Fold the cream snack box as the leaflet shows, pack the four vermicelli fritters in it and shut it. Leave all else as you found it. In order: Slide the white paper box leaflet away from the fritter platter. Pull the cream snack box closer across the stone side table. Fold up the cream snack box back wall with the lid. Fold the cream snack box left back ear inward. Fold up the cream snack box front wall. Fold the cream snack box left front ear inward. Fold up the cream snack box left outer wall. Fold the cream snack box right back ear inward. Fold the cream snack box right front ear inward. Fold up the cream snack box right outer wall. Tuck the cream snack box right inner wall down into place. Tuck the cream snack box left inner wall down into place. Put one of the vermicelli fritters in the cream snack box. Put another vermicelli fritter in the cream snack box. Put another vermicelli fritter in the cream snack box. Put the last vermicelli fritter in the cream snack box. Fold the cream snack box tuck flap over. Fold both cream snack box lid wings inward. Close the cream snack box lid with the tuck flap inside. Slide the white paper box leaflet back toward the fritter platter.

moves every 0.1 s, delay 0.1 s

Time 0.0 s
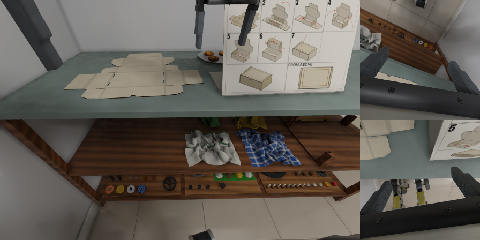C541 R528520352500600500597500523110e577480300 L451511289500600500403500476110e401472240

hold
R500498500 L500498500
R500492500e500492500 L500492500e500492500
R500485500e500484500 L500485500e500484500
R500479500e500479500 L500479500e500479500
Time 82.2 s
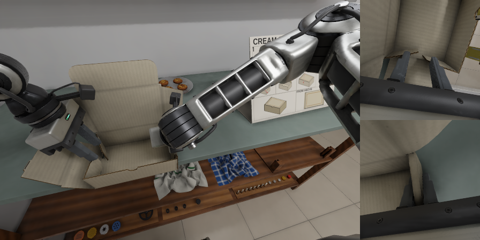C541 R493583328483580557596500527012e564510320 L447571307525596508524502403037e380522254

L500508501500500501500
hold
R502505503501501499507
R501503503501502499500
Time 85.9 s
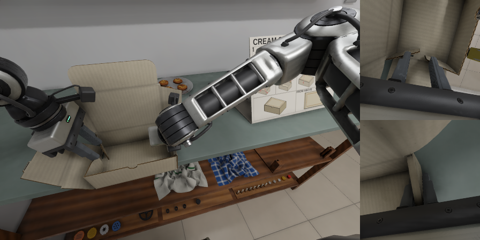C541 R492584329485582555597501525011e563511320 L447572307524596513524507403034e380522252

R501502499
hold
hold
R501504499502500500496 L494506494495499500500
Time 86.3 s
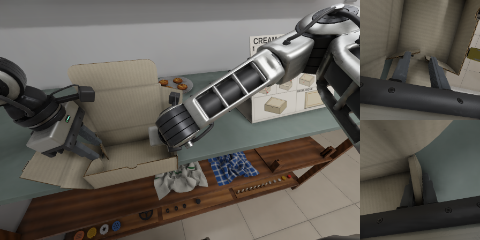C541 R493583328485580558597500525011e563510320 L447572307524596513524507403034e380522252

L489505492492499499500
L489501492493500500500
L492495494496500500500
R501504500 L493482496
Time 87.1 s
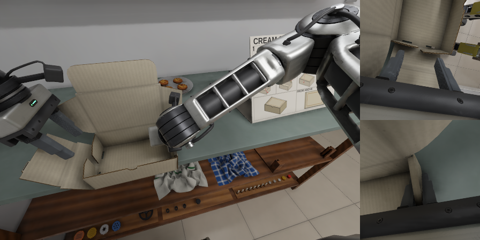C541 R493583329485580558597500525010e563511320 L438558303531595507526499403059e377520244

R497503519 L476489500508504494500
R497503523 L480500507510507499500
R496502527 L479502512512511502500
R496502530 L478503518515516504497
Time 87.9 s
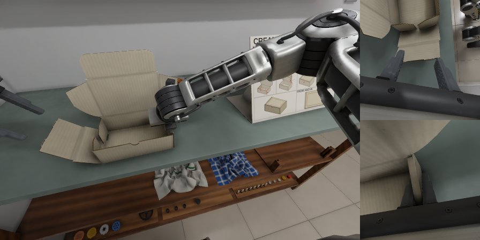C541 R489583349485580558597500525010e564512320 L416551311540588527488535407057e374523230

R496501525 L474511539531535522495
R498501515 L479510534527530520500
L484509528522523517494
L487508526520520516500
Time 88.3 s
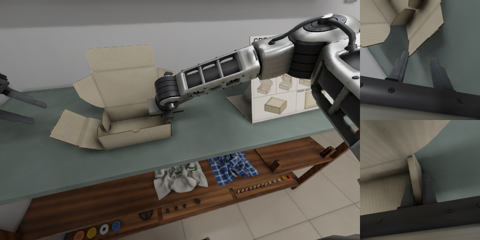C541 R487583359485580558597500525010e562513320 L406556327532582547437555446041e374526232

L488508524518518515500
L493506515511511509500
hold
L500500500
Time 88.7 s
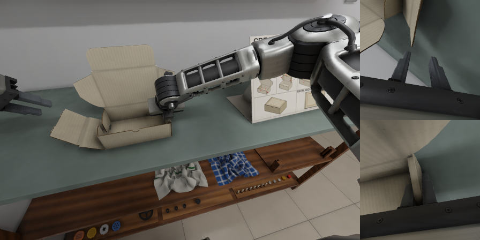C541 R487583359485580558597500525010e562513320 L401559336530576558416550478035e374528233

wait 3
L500500500
hold
L500500500
hold
hold
L499518498500500499500
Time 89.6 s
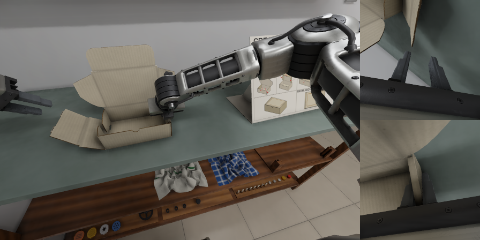C541 R487583359485580558597500525010e562513320 L401558336530576558416550478035e374528233

L497535496501499498500
L498538496501499497500e499507492
L500531496500500496503e499503493
L502523497500500496500
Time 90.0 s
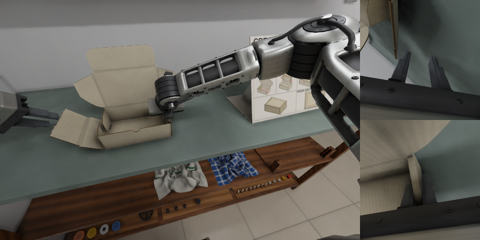C541 R487583359485580558597500525010e562513320 L401572334532574559418553478035e374531231

L506516499501500496512
L517511503501500495500
L526506507500500494503
L525498507500501494500
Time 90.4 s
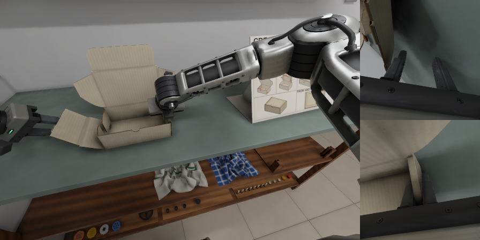C541 R487583359485580558597500525010e562513320 L406578335537571560422559478052e374532230

L519491506501501495503
L515486505501501496500
L515484505500501496505
L518488505500500494500
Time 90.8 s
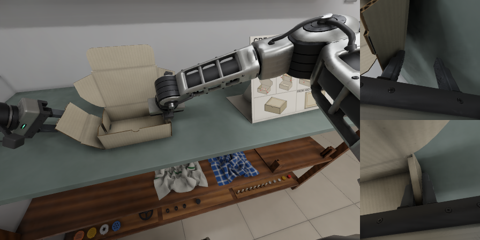C541 R487583359485580558597500525010e562513320 L414574337543567560427565480060e374533234

L520493506501501492503
L521495506501501492500
L521495506501501493500
L522494506501501494500
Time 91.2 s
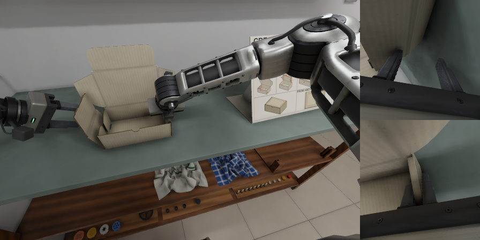C541 R487583359485580558597500525010e562513320 L423570340551562560434573481063e375533237

L522495506501501495500
L523497506
L523500506500500499503
L523501507500500500503
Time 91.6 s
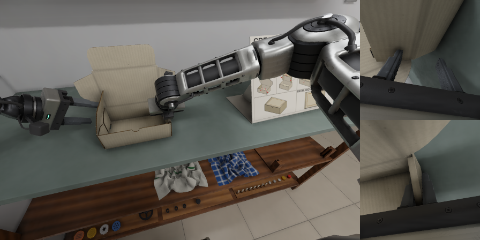C541 R487583359485580558597500525010e562513320 L432568342555558560438576482062e376534241

R499501501 L522502506500500501497e505495516
L518505504499500507500e505490516
L511508502498499516492e506489517
L506510501496497528500e509483524
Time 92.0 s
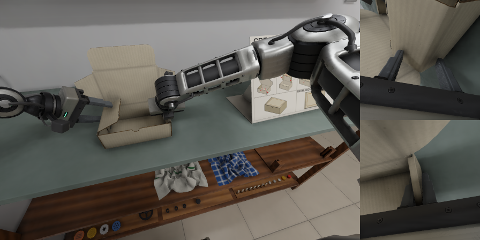C541 R487583359486580558597500524010e562514320 L440570344550563560433571481054e378533247

L505512500495496536496
L503515501496497537500
L501516501497498534496
L499518501498499526500
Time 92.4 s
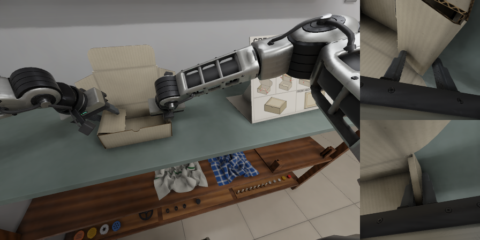C541 R487583360486580558597499524010e562513320 L441574345509581558408528474046e384525260

L499518500498500518497
L498520500498500512500
L498520500499500509490
L495515501499500505500
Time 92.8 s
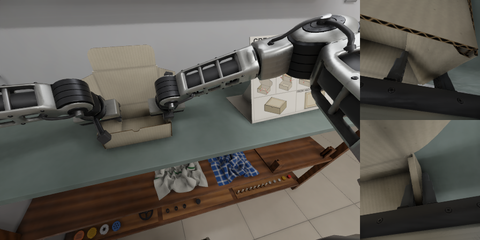C541 R487583360486580558597499524010e562513320 L440580345486581557404502473036e391524270

L496510502498501501490
L493506503499500500490
L492503502499499500490
L490502501499499500490
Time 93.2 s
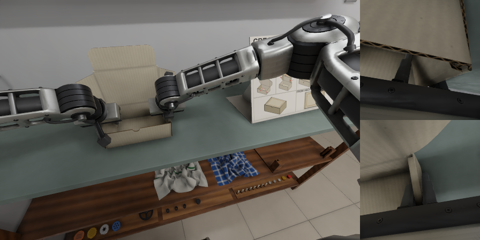C541 R487583360486580558597500524010e562513320 L439582345486581557403501474027e391524270

L490501500499499501490
L492502500499499502490
L493503500499498503490
L494504500499498503490
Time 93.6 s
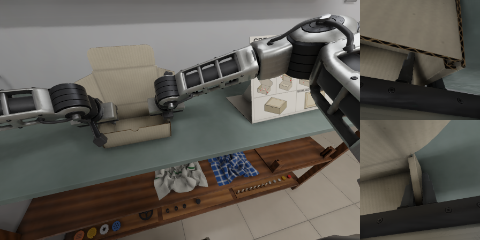C541 R487583360486580558597500524010e562513320 L438582345487581557403502475020e390525268

L495504500499498502490
L495504500499498502491
L495504500498499502491
L496504500498499502492
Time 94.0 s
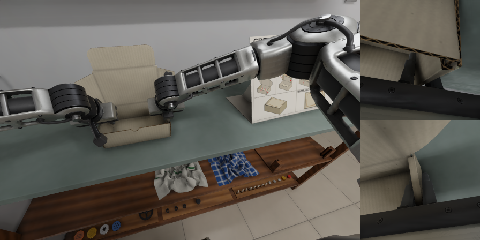C541 R487583360486580558597500524009e562514320 L437582345486581557403502474016e390525268

L496504500499499502493
hold
hold
L498504501
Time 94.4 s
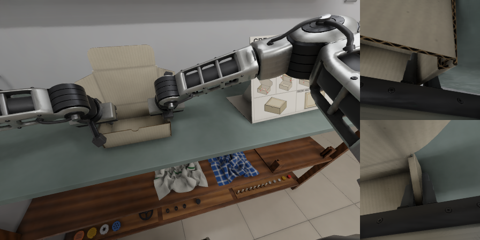C541 R487583360486580558597500524009e562514320 L437582345486581557403501474011e390525268

hold
L498504501499499501495
L499503501
L499502500499500501495
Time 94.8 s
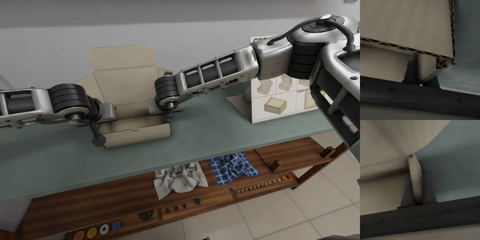C541 R487583360486580558597500524009e562514320 L436582345485581557403500475009e390524268

L499500500499500500495
L500499500499500500500
hold
hold
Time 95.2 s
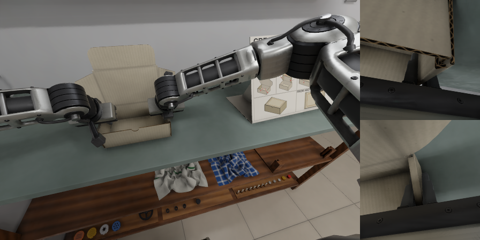C541 R487583360486580558597500524009e562513320 L436581345485581557403500475009e390524268

L500501500
L500506500
L500511501
L500516501499500500500
L500522501
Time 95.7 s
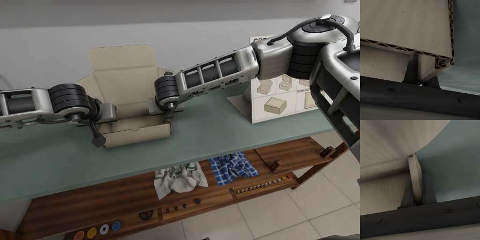C541 R487583360486580558597500524009e562514321 L436582345486581557403500476009e390525269

L499525500
L499527500498499499510
L499525500
L499523500499500500500
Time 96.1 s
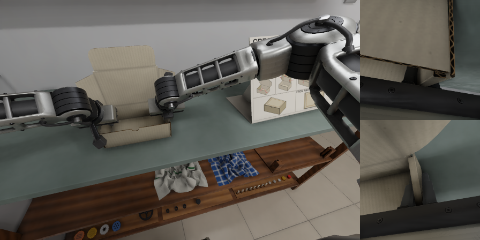C541 R487583360486580558597500524009e561514321 L436584345486581557403500476016e390526269

L499524501
L498527501
L498528501501499502491
hold
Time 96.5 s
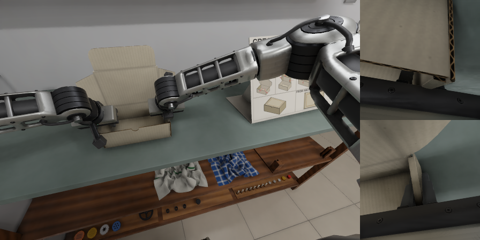C540 R487583360486580558597500524009e561514321 L437585345488582555403501477020e390526269

L497525502
L497521502
L498510502
L498500503504499502500
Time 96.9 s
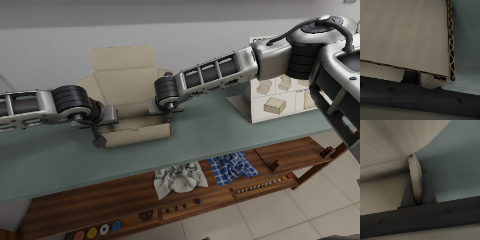C541 R487583360486580558597500524009e561514321 L437585345488583554403501477011e390526269

L498498503
hold
L499501502
hold
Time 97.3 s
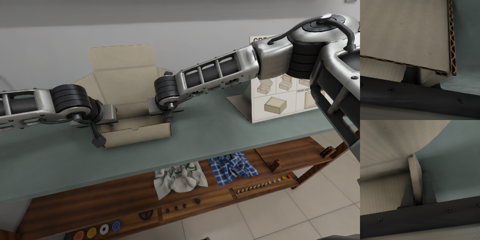C541 R487583359486580558597500524009e562513320 L437583345486582555403500476011e390525269

B500500501
B502500511
B505500528
R497501500 L497502500 B508500545
